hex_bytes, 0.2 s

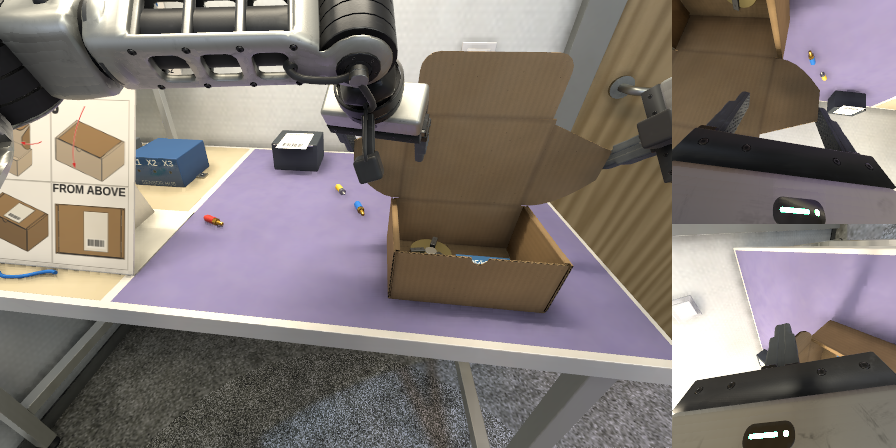R 383 169 405, -8 69 71, 8 72 -69, 0. L 70 158 428, 26 70 67, -93 -1 36, 91. Base. Head 18 34. Camera 347, 0 56 83, 100 0 0

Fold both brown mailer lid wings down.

74A88E763800800800FFF8447857B06CA8026D92EC800800800800800
